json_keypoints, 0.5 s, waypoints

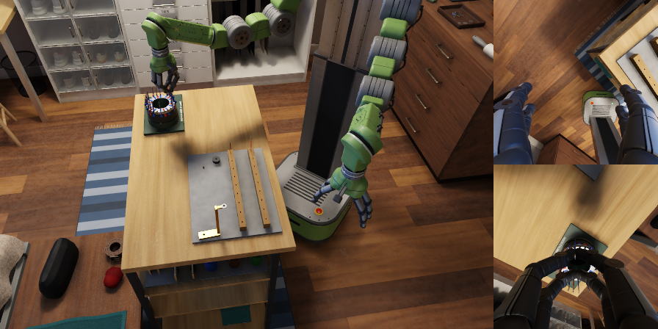R 520 -455 1028, 0 0 -100, 98 -21 0, 0, tips 18 -6 145, 18 5 146, -18 5 145, -18 -4 146. L 654 346 1038, 0 0 -100, 0 -100 0, 126, tips 18 74 147, 18 -74 147, -18 -74 147, -18 74 147. Base. Camera 1329 492 1908, -55 -39 -74, -58 82 0
{"right": {"points": [520.0, -454.5, 1148.5, 510.1, -452.6, 1028.5, 529.6, -456.7, 1028.5], "thumb": [18.5, -6.2, 145.4], "index": [18.4, 5.0, 145.7], "middle": [-18.4, 5.2, 145.0], "ring": [-18.4, -4.2, 145.5]}, "left": {"points": [653.8, 346.0, 1157.8, 653.8, 272.9, 1037.9, 653.8, 419.0, 1037.8], "thumb": [18.4, 74.0, 146.6], "index": [18.4, -74.1, 146.5], "middle": [-18.4, -74.1, 146.5], "ring": [-18.4, 74.1, 146.5]}, "base": [0.0, 0.0, 0.000]}

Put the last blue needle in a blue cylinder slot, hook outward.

{"right": {"points": [520.4, -490.6, 1144.6, 511.2, -489.0, 1024.5, 530.5, -494.3, 1024.6], "thumb": [18.5, 18.8, 129.5], "index": [18.4, -31.0, 119.8], "middle": [-18.4, -28.4, 120.5], "ring": [-18.4, 30.6, 119.8]}, "left": {"points": [654.1, 346.2, 1158.3, 654.2, 273.2, 1038.3, 654.2, 419.3, 1038.4]}, "base": [-0.1, -0.1, 0.000]}
